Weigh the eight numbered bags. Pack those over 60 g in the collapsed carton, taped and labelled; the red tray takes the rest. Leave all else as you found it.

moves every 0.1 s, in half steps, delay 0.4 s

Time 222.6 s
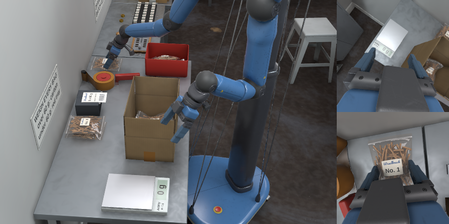C540 R419822742450586502503500600084e508734703 L502753527447582480464500593094e586744585

R500502500500500500490
R500502500500500500490
R500500500500500500490
R502500501500500500490
R502500501500500500490
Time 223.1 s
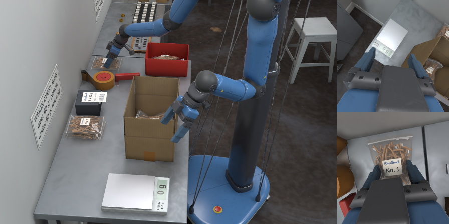C540 R419822742450587502503500600068e508734703 L502753527446582480464500593094e586744585

R500500500500500500490
R500500500500500500490
R500500500500500500490
R500500500500500500490
R500500500500500500490
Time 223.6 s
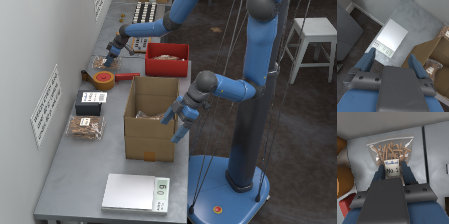C540 R419822742450587502503500600047e508734703 L502753527446582480464500593094e586744585

R500500500500500500494
hold
hold
R500494500
R504460500
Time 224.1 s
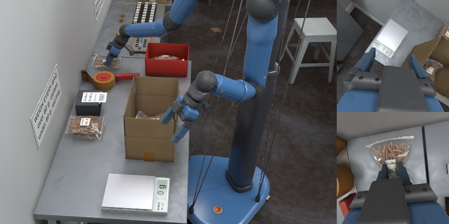C540 R419822742450587502503500600027e508734703 L502753527447582480464500593094e586744585

R511428501
R512446499
hold
R500498500
hold
hold
